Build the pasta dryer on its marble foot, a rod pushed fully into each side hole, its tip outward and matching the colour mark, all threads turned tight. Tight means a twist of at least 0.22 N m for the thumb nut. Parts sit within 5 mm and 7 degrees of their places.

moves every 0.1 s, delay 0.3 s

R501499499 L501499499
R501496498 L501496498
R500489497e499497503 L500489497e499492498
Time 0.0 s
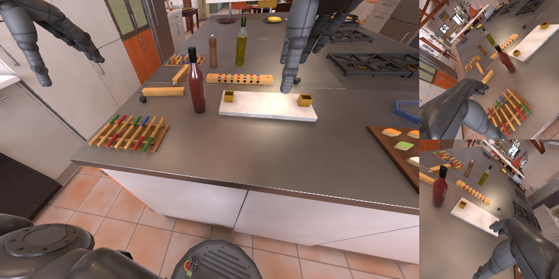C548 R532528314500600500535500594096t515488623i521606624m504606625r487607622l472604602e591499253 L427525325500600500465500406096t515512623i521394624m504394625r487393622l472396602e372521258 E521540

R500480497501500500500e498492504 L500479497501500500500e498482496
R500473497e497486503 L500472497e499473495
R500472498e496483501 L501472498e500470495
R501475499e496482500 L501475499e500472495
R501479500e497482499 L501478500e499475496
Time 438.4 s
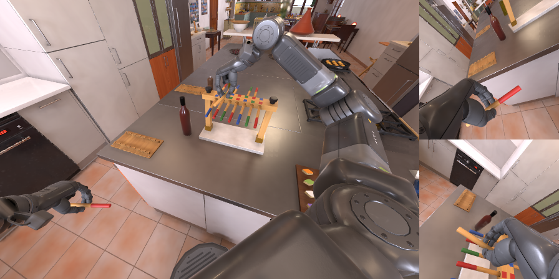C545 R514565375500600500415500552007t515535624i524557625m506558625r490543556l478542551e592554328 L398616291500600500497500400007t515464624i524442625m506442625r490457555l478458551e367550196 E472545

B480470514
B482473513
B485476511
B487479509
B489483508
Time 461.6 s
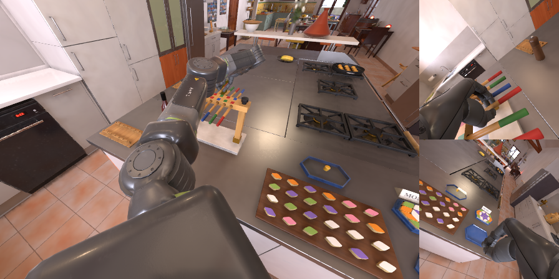C545 R646564211500600500554500584000t514541624i524548625m506551625r490541563l478540557e597555134 L515586432482598506588519457007t515464624i523442625m506442625r490457555l478458551e493544361 E563545

L496498493
Ri500502500 L497498493
L497499494
L498499495
L499499498
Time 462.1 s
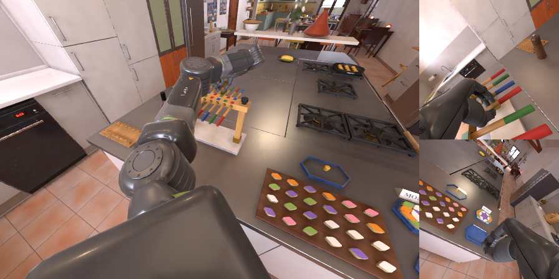C545 R646564211500600500554500584000t514541624i524548625m506551625r490541563l478540557e597555134 L514586429482598506588519457007t515464624i523442625m506442625r490457555l478458551e488543361 E563545

hold
hold
L499498499
Rr500500499l501500499
hold
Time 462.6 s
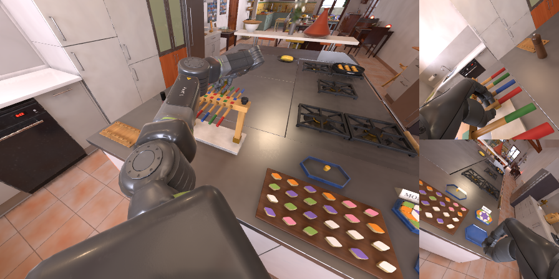C545 R646564211500600500554500584000t514541624i523548625m506551625r490541563l478540557e597555134 L514586429482598506588519457007t515464624i523442625m506442625r490457555l478458551e486543361 E563545

hold
hold
hold
Ri501502500
hold
hold
hold
Rr500500501l500500501
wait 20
Lt501492498i500504499m500504498
Lt500497499i500501499m500502499
Lt500501500i500499500m500499500
Lt500501500
Lt500501500i500498500m500498500
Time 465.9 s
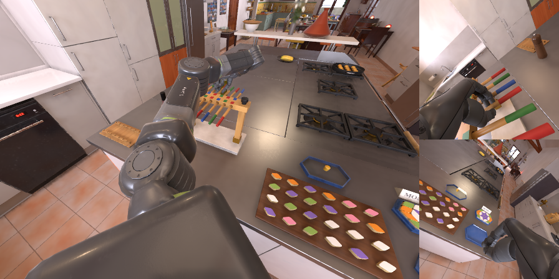C545 R646564211500600500554500584000t514541624i524548625m506551625r490541563l479540557e597555134 L514586429482598506588519457007t515465624i524442625m506442625r490457555l478458551e486543361 E563545

Lt500502500i500497500m500497500
Lt500503500i500496500m500496500
Lr500502502l500501502
Lt500502500i500498500r500501503l500501503
Lr500502507l501502506
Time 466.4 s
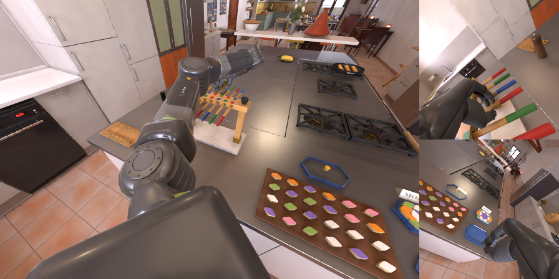C545 R646564211500600500554500584000t514541624i524548625m506551625r490541563l479540557e597555134 L514586429482598506588519457012t515467624i524440625m506439625r490457555l478458551e486543361 E563545

Ll500501504
Lr500501503
Lr500500502l500500502
Lr500500502
L499497499
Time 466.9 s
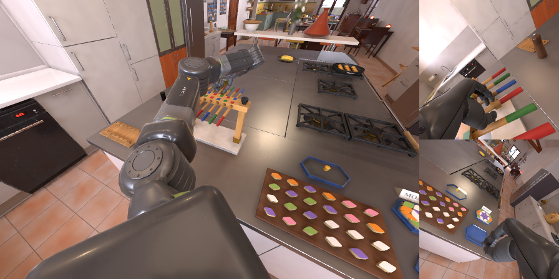C545 R646564211500600500554500584000t514541624i524548625m506551625r490541563l479540557e597555134 L514586429482598506588519457018t514470624i524436625m506436625r490460562l478460556e486543361 E563545

L499492499r500500502l501500501
L499485499t501503500i500497500m500497500r500500502
L500472498499504500500t501509500i500491500m500491500l500500501
L501461497499509499500t500513500i500487500m500487500l500501501
L503457492498519499500
L508460486496529498500t500506500e467486498
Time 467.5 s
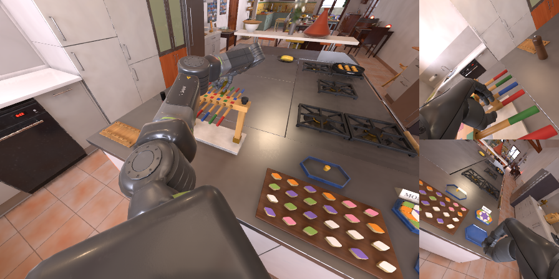C545 R646564211500600500554500584000t514541624i524548625m506551625r490541563l479540557e597555134 L514582429482598506588519457022t515471624i524435625m506435625r490460566l479460559e486543361 E563545

L518473474495536497500
L527486463495539497500
L533495456495540497500
L536498453495541497500
L537499452494540497500
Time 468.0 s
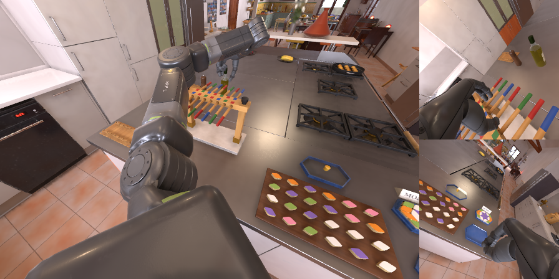C545 R646564211500600500554500584000t514541624i524548625m506551625r490541563l479540557e597555134 L520565422488599507561513422045t515483624i524423625m506423625r490460566l479461559e475537361 E563545

L537499452494540497500e486502498
L536500453494536497500
L536500453495532497500
L537500453496522498500
L538499453498512499500
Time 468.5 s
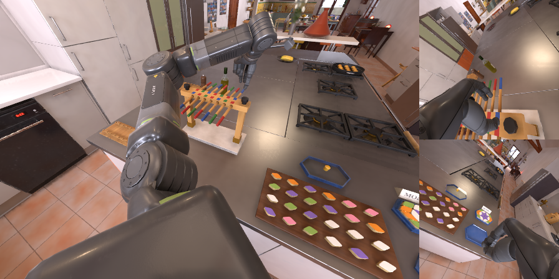C545 R646564211500600500554500584000t514541624i524548625m506551625r490541563l479540557e597555134 L538564398497600504496504400046t515484624i524423625m506423625r490460566l479461559e464540360 E563545

L539500452499505499500e531484500
L538500452e536481498
L536499453
L533499456
L525499467
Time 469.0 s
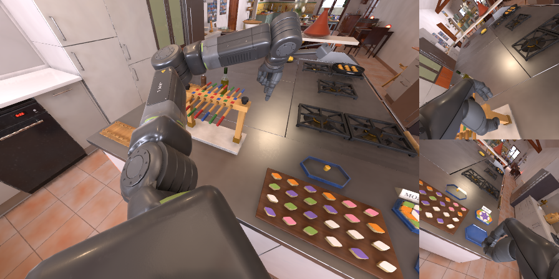C545 R646564211500600500554500584000t514541624i524548625m506551625r490541563l479540557e597555134 L559564373500600501469501405046t515484624i524423625m506423625r490460566l479461559e475534360 E563545

L517499478
Ri500501500 L507499490
L501499496
L498499500
hold
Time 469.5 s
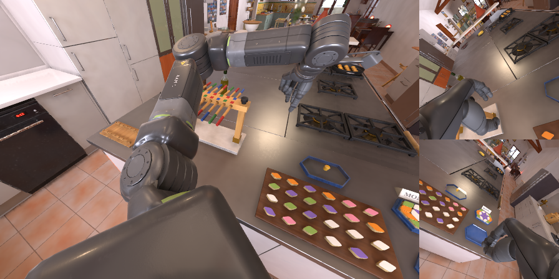C545 R646564211500600500554500584000t514541624i524548625m506551625r490541563l479540557e596555135 L571564358500600501469500405046t515484624i524423625m506423625r490460566l479461559e488529359 E563545

hold
hold
hold
L498500500
hold
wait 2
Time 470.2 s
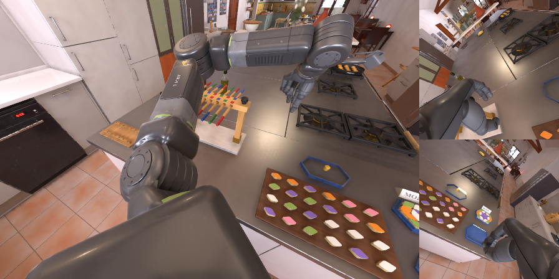C545 R646564211500600500554500584000t514541624i524548625m506551625r490541563l479540557e596555134 L571564358500600500469500405046t515484624i524423625m506423625r490460566l479461559e489529358 E563545

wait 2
Ri501502500 B499502504
B495507515
L498499501 B490514532
B485521548
B481526560
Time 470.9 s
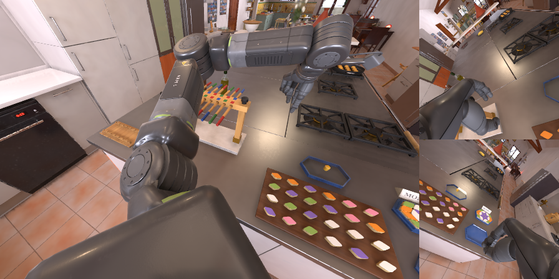C545 R646564211500600500554500584000t514541624i524548625m506551625r490541563l479540557e596555135 L571565358500600500469500405046t515484624i524423625m506423625r490460566l479461559e488529359 E563545

B479528564
B480528564
B483524556
B486518543
L504498495500500501500 B491511527
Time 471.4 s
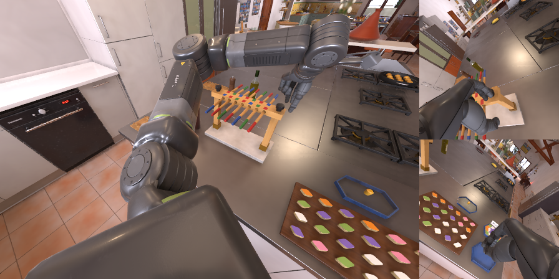C545 R645564211500600500554500584000t514541624i524548625m506551625r490541563l479540557e596555134 L570565358500600500469500405046t515484624i524423625m506423625r490460566l479461559e487530358 E563545

L503498495 B497505512
B499506512
L502500500 B498514525
B496524543
B494532556
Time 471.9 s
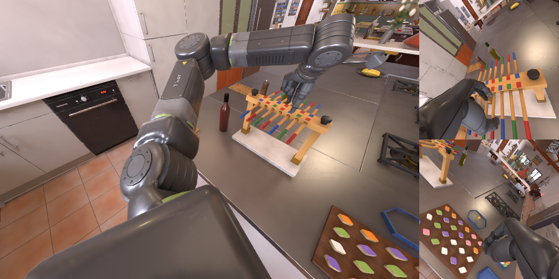C545 R646564210501600500554500584000t514541624i524548625m506551625r490541563l479540557e598555134 L572564357500600500469500405046t515484624i524423625m506423625r490460566l479461559e491529358 E563545

B492538565
B492540569
B492538568
B492534561
B494528551
